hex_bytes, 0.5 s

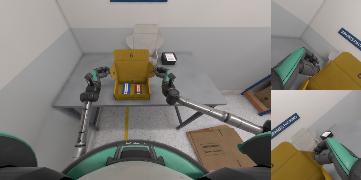R 126 383 447, -64 22 74, 74 -8 67, 0, tips 15 42 124, 21 54 125, 2 53 125, -13 53 121, -27 51 109. L -171 382 448, 63 21 74, 75 8 -66, 4, tips 15 -38 124, 21 -57 126, 4 -57 125, -12 -58 121, -27 -60 109. Base. Head 0 52. Camera 1416, 0 80 60, 100 0 0

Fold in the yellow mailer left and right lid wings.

800800800800800800FF27FE7F380D80C7F28008027DC7EC80080080080080080083F84189B5C87C58B7BF97FA89B7FE8007A37FF80079A80980379F8008017A5800800800800800800
